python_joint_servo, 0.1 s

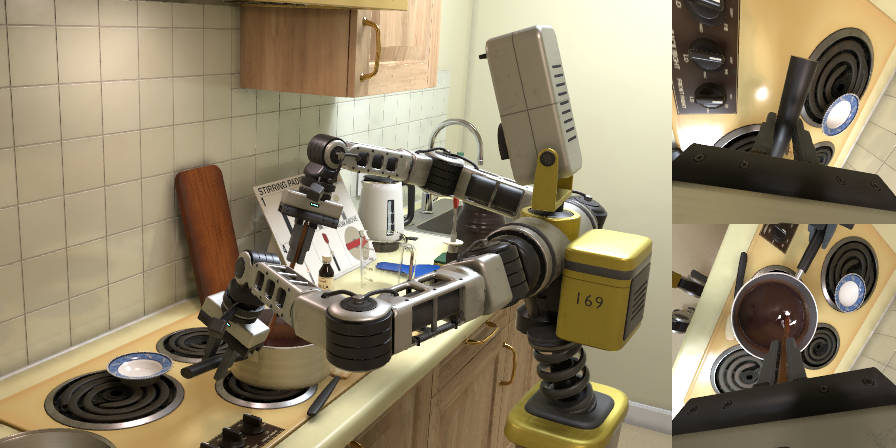R joints 104 -11 -82 58 -83 85 -65, 468 168 235, 12 27 -95, 68 68 28, 9. L joints 67 80 -68 109 -108 71 122, 465 402 93, 41 4 -91, 91 2 42, 23. Torso joints 466. Base. Camera -375 1341 673, 52 -81 -25, -83 -55 4
right.servo_j([1.811, -0.187, -1.424, 1.011, -1.447, 1.477, -1.137])
right.gripper.move(0.009)
left.servo_j([1.167, 1.401, -1.181, 1.907, -1.884, 1.231, 2.131])
left.gripper.move(0.023)
torso.move(0.466)
base.move(0.000, 0.000, 0.000)

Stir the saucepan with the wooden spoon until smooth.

right.servo_j([1.825, -0.102, -1.428, 1.138, -1.429, 1.530, -1.086])
right.gripper.move(0.000)
left.servo_j([1.167, 1.400, -1.181, 1.906, -1.886, 1.230, 2.136])
left.gripper.move(0.017)
